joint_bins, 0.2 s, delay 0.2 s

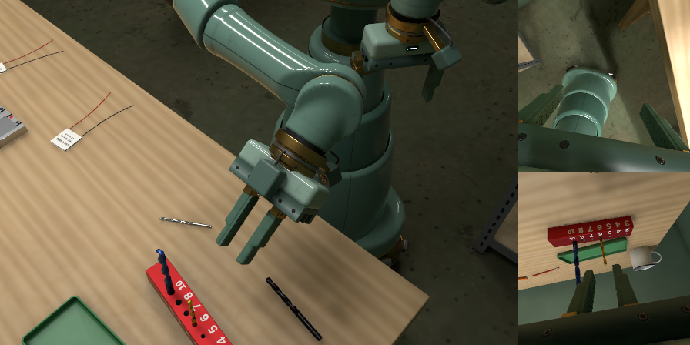R joints 38 23 -47 75 24 -106 124, 565 -326 955, 44 -62 -64, 81 58 0, 26. L joints 33 -5 -57 91 82 -145 121, 344 -54 966, 0 0 -100, 0 -100 0, 110. Torso joints 469. Camera 905 -357 1502, -63 11 -77, 17 99 0

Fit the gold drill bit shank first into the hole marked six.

done
